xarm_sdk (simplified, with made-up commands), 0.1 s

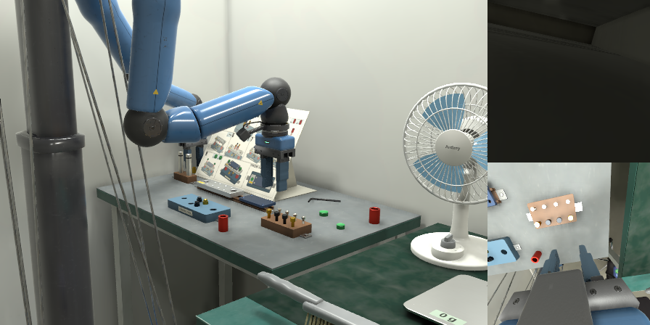R 322 -279 142, 0 0 -100, -1 -100 0, 41. L 560 407 31, 0 -4 -100, 100 0 0, 40. Base. Camera -602 -1268 511, 62 75 -23, 77 -64 0
right.set_servo_cartesian([322.4, -278.9, 142.1, 179.9, 0.1, -0.4])
right.set_gripper_position(368)
left.set_servo_cartesian([560.4, 407.0, 31.3, -179.9, 2.1, 90.0])
left.set_gripper_position(359)
base.move(0.0, 0.0, 0.0)

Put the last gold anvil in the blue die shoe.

right.set_servo_cartesian([322.4, -278.9, 142.0, 179.9, 0.1, -0.4])
left.set_servo_cartesian([559.5, 406.3, 24.9, -180.1, 2.0, 89.9])
base.move(-0.1, 0.1, 0.0)
